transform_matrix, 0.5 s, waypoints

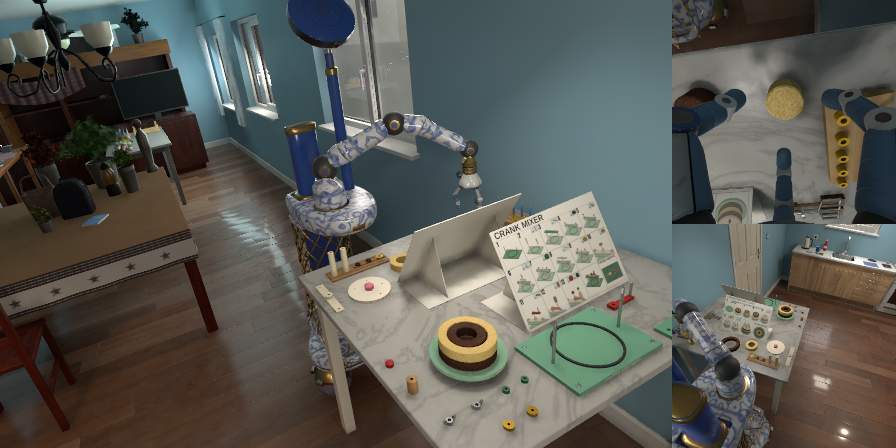R 348 525 72, 0 1 -100, 61 79 1, 83, tips 0 -50 147, 43 24 147, -43 25 146. Base. Camera 1738 -657 876, -85 33 -41, 43 89 -16
matrix: -0.790 0.614 0.002 0.348 0.614 0.790 0.006 0.525 0.002 0.006 -1.000 0.072; gripper: 0.083; thumb: 0.000 -0.050 0.147; index: 0.043 0.024 0.147; middle: -0.043 0.025 0.146
base: 0.000 0.000 0.000

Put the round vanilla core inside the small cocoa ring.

matrix: -0.794 0.608 0.002 0.347 0.608 0.794 0.005 0.526 0.002 0.005 -1.000 0.045; gripper: 0.056; thumb: 0.000 -0.035 0.147; index: 0.030 0.017 0.147; middle: -0.031 0.017 0.146
